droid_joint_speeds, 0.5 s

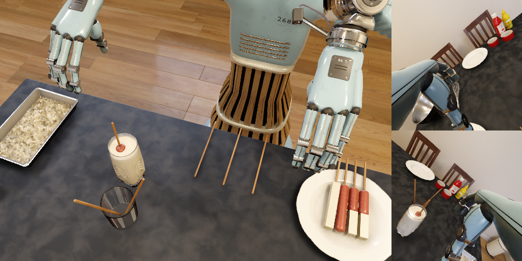R joints 8 94 32 122 -100 73 -142, 497 -338 299, 0 0 -100, 100 0 0, 108, tips 16 23 126, 25 155 127, 7 155 127, -11 156 122, -28 156 103. L joints 83 70 -35 128 64 -98 68, 538 142 308, 0 0 -100, -100 0 0, 108, tips 16 -23 126, 25 -155 127, 6 -155 127, -11 -156 122, -28 -156 103. Torso joints 284. Camera 947 61 804, -57 -19 -80, -32 95 0

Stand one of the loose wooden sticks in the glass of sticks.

[0.10, 0.01, -0.14, -0.03, 0.00, 0.00, 0.00, 0.00, 0.000, 0.000, 0.000, 0.000, 0.000, 0.000, 0.000, 0.000, 0.000, 0.000, 0.000, 0.000, 0.000, 0.000, 0.000, -0.09, -0.09, 0.09, -0.03, -0.06, -0.07, -0.06, 0.00, 0.000, 0.000, 0.000, 0.000, 0.000, 0.000, 0.000, 0.000, 0.000, 0.000, 0.000, 0.000, 0.000, 0.000, 0.000, 0.039]
